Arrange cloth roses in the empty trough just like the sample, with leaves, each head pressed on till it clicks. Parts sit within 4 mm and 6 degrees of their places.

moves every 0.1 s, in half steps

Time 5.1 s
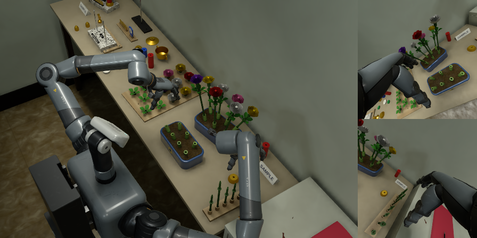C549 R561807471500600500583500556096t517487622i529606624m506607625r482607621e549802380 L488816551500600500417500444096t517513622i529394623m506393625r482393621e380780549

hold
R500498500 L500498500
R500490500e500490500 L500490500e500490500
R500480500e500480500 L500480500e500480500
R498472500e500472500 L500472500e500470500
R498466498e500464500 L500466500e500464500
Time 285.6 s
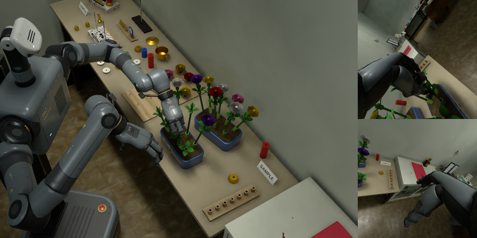C549 R472767449500600500598500480096t517487622i529606623m506607625r482607621e399762393 L499831527524597492464517592040t516482624i526427625m506425625r486457556e423808620

L500500500
L500506502
L502512502
L502514504
L503518506
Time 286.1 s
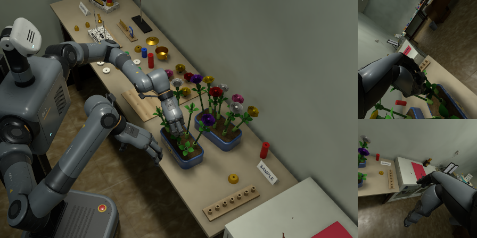C549 R472767449500600500598500480096t517487622i529606623m506607625r482607621e399762393 L499832527525597492464517592039t516481624i526427625m506425625r486457556e423808620

L503516506
L502514504t505470492i499515497
hold
hold
L502504502t502483497i500508499m500509498
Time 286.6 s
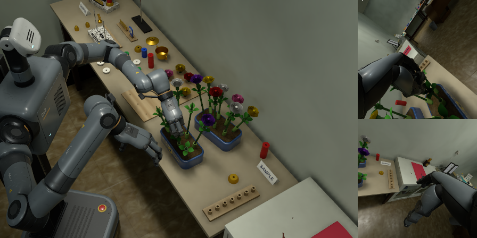C549 R472767449500600500598500480096t517487622i529606623m506607625r482607621e399762393 L499833527525596492464517592039t517481624i526426625m506425625r486457556e423808620

L500498498t499499500i500501500m500501500
L502496498t499501500i500499500m500499500
L500496498500500502500t499501500i500499500m500499500
Lt500501500i500498500m500498500
L498496500t500502500i500498500m500497500
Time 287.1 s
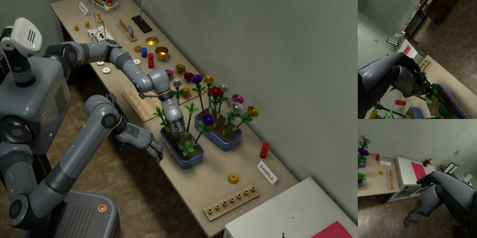C549 R473767449500600500598500480096t517487622i529606623m506607625r482607621e399762393 L499832527523597492464516592044t516484624i526424625m506423625r486457556e424808620

L496480502t500507500i501493500m500493500r500501503
L492464503t501510499i501491499m500493499r500501505
L488454503t501506499r500501505
L489452505t500502500i500497500r500501506
L489444509t500499500r500501505
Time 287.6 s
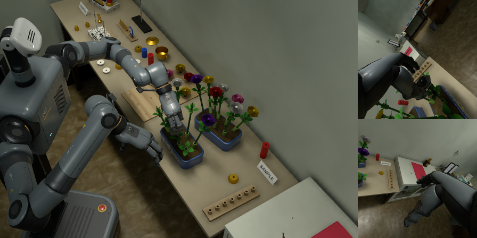C549 R472767449500600500598500480096t517487622i529606623m506607625r482607621e399762393 L497823528523597492464516592061t517493623i527415624m506415624r487459562e424805622

L490436519r500501504
L497432543
L506434568r500500501
L514442585498498500500
L517454595498494500500
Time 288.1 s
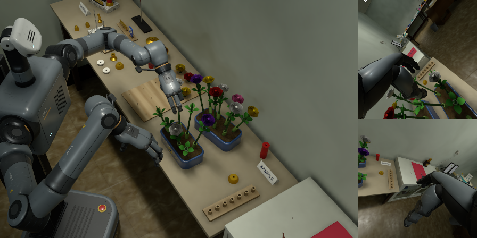C549 R472767449500600500598500480096t517487622i529606623m506607625r482607621e399762393 L497807539524597492464517592060t517492623i527415625m506415624r487460566e421796628

L517464601496490500500e458492523
L514470605494486503500e456502519
L510478606492484503500
L506486608494484503500
L502500608494484503500
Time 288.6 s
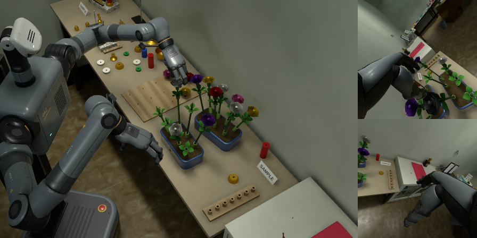C549 R472767449500600500598500480096t517487622i529606623m506607625r482607621e399762393 L501798570524596489452522585060t517492623i527415625m506415624r487460566e409796633

L498516607492482501500
L498534603492482501500
L499550599494484503500
L502564590494484503500
L503572582494484503500
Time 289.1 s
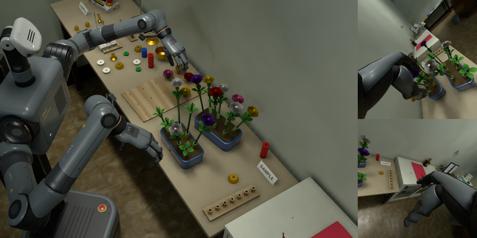C549 R472767449500600500598500480096t517487622i529606623m506607625r482607621e399762393 L501808597525596485440527575060t517492623i527415625m506415624r487460566e396805633

L503578576494484503500
L504582572494484501500
L506584570494484501500
L505586566494484501500
L507590562492482501500
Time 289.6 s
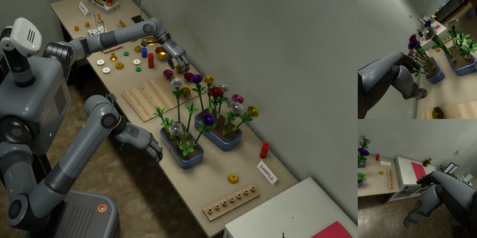C549 R472767449500600500598500480096t517487622i529606623m506607625r482607621e399762393 L503830616526595482429531563060t517492623i527415625m506415624r487460566e390813629

L507592560494484503500
L508592555496488502500
L512594551498492500500
L513596543
L514592533
